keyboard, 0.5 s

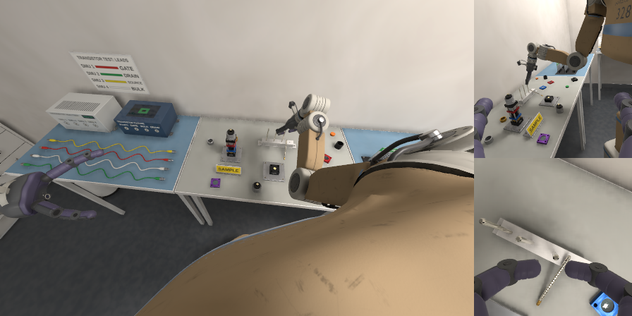R 233 544 536, -12 92 38, 96 0 30, 22, tips 0 -20 130, 0 19 131. L -317 314 160, 96 7 29, 28 12 -95, 126, tips 0 75 146, 0 -74 147. Base. Camera 646, 0 81 58, 100 0 0

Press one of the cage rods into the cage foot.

R> a1 f3 w7 q1 x5 thumb 0 3 0 index 0 -4 0
